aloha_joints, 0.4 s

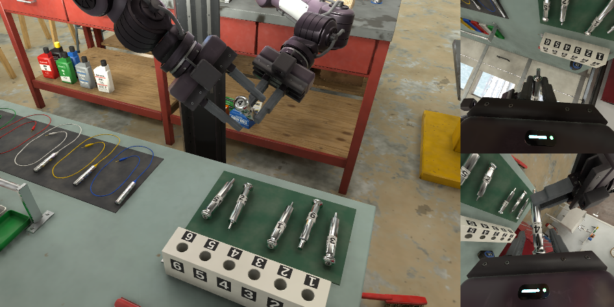R joints 82 42 -110 95 -19 8 131, 546 -13 276, 25 71 -66, -28 70 65, 50. L joints -5 -7 7 99 -63 -36 18, 496 15 237, 50 -72 -48, 69 66 -28, 18. Torso joints 930. Camera 1043 -153 602, -76 17 -63, 22 98 0
[-0.091, -0.129, 0.124, 1.734, -1.104, -0.624, 0.319, 0.17, 1.426, 0.726, -1.921, 1.653, -0.328, 0.141, 2.295, 0.46, 0.930]

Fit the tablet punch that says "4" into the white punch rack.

[-0.093, -0.130, 0.125, 1.734, -1.104, -0.619, 0.316, 0.00, 1.442, 0.725, -1.944, 1.660, -0.314, 0.141, 2.305, 0.46, 0.931]
